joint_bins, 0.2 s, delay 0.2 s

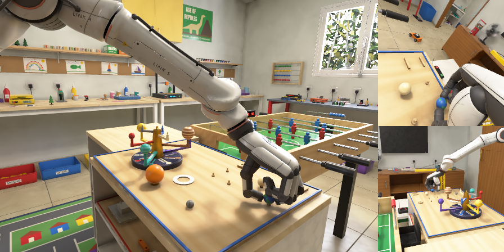R joints 24 49 73 -46 33 48, 759 -368 795, 1 0 -100, 61 -79 0, 12, tips 24 42 155, 25 88 157, 9 62 105, -14 57 94, -30 55 84. Torso joints 452. Base. Camera 292 -677 1101, 56 80 -21, 82 -57 2

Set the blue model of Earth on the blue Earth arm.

128 126 128 130 130 125 0 128 129 128 128 127 128 128 128 126 128 128 127 129 129 126 128 128 128 128
